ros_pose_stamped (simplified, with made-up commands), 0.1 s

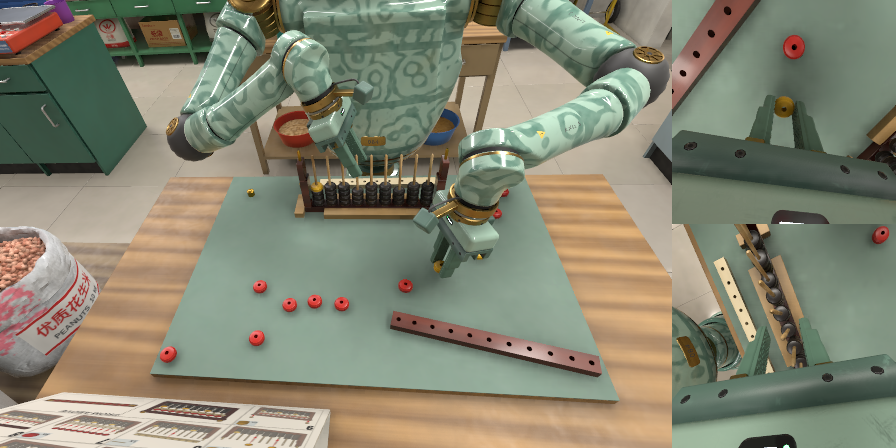R 342 -29 136, 7 41 -91, 98 -17 0, 36. L 517 120 55, 6 -17 -98, -94 -34 0, 22. Base. Camera 902 6 563, -68 -11 -73, -8 99 -8
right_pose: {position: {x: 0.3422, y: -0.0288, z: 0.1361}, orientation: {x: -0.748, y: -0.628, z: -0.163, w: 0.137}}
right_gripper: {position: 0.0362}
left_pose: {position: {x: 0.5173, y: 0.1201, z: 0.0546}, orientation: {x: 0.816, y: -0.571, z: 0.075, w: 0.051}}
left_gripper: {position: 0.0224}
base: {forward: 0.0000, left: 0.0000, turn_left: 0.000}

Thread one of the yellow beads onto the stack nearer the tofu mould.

right_pose: {position: {x: 0.3528, y: -0.0372, z: 0.1799}, orientation: {x: -0.752, y: -0.625, z: -0.160, w: 0.133}}
left_pose: {position: {x: 0.4914, y: 0.0980, z: 0.0900}, orientation: {x: 0.815, y: -0.572, z: 0.073, w: 0.053}}
left_gripper: {position: 0.0003}
base: {forward: 0.0001, left: -0.0001, turn_left: 0.000}
